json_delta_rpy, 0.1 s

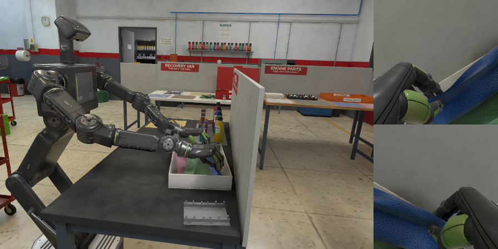R 780 -242 67, 57 16 -80, 80 8 59, 0, tips 16 42 122, 19 58 126, 4 57 126, -12 50 122, -27 52 110. L 718 -42 64, 59 -3 -80, -80 -9 -59, 2, tips 16 -44 122, 22 -60 126, 4 -60 125, -13 -55 122, -28 -56 109. Base. Camera 765 -1188 481, -12 96 -25, 99 13 4

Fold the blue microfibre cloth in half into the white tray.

{"right": {"position": {"x": -4.2, "y": -0.2, "z": -3.0}, "rotation": {"roll": 0.1, "pitch": 0.3, "yaw": 0.0}}, "left": {"position": {"x": -4.3, "y": -0.6, "z": -2.7}, "grip": 0.00}}
